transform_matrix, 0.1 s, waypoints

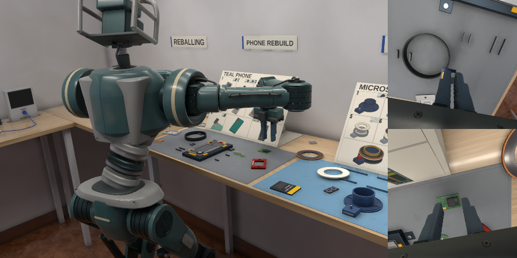R 419 -348 879, 0 0 -100, -32 -95 0, 31. L 422 32 906, 0 0 -100, -95 31 0, 7. Base. Camera -909 -778 1380, 82 48 -31, 48 -88 -8
right matrix: 0.946 -0.323 -0.001 0.419 -0.323 -0.946 -0.001 -0.348 0.000 0.001 -1.000 0.879; gripper: 0.031
left matrix: -0.312 -0.950 -0.001 0.422 -0.950 0.312 0.000 0.032 0.000 0.001 -1.000 0.906; gripper: 0.007
base: 0.000 0.000 0.000

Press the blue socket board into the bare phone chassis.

right matrix: 0.943 -0.334 -0.002 0.420 -0.334 -0.943 -0.002 -0.347 -0.001 0.003 -1.000 0.880
left matrix: -0.295 -0.955 -0.004 0.348 -0.955 0.295 -0.001 -0.024 0.003 0.004 -1.000 0.906; gripper: 0.000
base: 0.000 0.000 0.001
